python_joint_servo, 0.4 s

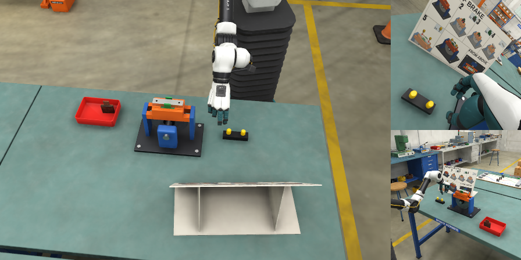R joints 51 9 77 0 -89 10, 652 -321 987, 0 1 -100, 97 -25 0, 33, tips 14 22 124, 24 71 126, 6 71 125, -10 40 66, -21 39 59. Torso joints 329. Base. Camera 1425 -546 1946, -60 10 -79, 15 99 0
arm.servo_j([0.897, 0.154, 1.343, 0.005, -1.556, 0.169])
arm.gripper.move(0.033)
arm.move_thumb(0.014, 0.022, 0.124)
arm.move_index(0.024, 0.071, 0.126)
arm.move_middle(0.006, 0.071, 0.125)
arm.move_ring(-0.010, 0.040, 0.066)
arm.move_little(-0.021, 0.039, 0.059)
torso.move(0.329)
base.move(0.000, 0.000, 0.000)

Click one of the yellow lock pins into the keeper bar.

arm.servo_j([0.831, 0.079, 1.295, -0.067, -1.444, 0.198])
arm.move_thumb(0.015, 0.023, 0.124)
